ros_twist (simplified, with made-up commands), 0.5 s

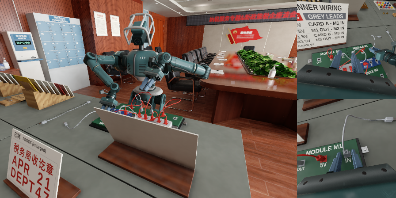R 539 -12 54, 70 0 -71, 1 -100 1, 30. L 480 271 268, 66 -29 -70, -40 -92 0, 30. Base. Camera 1129 632 512, -82 -42 -38, -46 89 -1

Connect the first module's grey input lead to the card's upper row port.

right_twist: {linear: {x: -0.106, y: 0.001, z: 0.132}, angular: {x: 0.00, y: 0.00, z: 0.00}}
right_gripper: {position: 0.030}
left_twist: {linear: {x: 0.000, y: 0.000, z: 0.000}, angular: {x: 0.00, y: 0.00, z: 0.00}}
left_gripper: {position: 0.030}
cmd_vel: {linear: {x: 0.000, y: 0.000}, angular: {z: 0.000}}
